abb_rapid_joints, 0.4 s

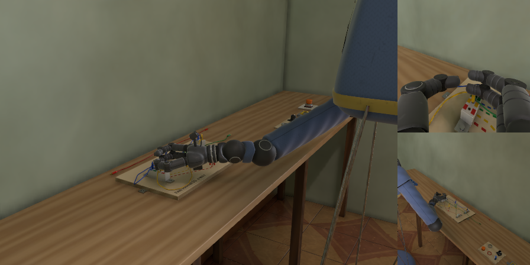R joints 21 33 -72 101 33 -15 121, 751 34 95, 86 49 -14, 49 -87 4, 13, tips 0 -19 159, 15 17 160, -15 15 159. Torso joints 898. Base. Camera -66 1033 604, 52 -80 -31, -84 -54 0
MoveAbsJ [21.3,32.9,-72.2,100.5,32.7,-15.0,120.6], vmax, fine, tool0;
g_MoveTo 12.6;
Set_thumb [0.0,-18.8,158.6];
Set_index [15.2,17.2,160.0];
Set_middle [-15.2,15.5,159.4];
Set_torso [898.2];
Set_base [0.0,0.0,0.0];

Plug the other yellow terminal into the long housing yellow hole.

MoveAbsJ [21.2,32.9,-72.2,100.0,32.6,-14.5,121.0], vmax, fine, tool0;
g_MoveTo 13.6;
Set_thumb [0.0,-19.3,158.5];
Set_index [15.2,17.9,159.9];
Set_middle [-15.2,17.7,160.5];
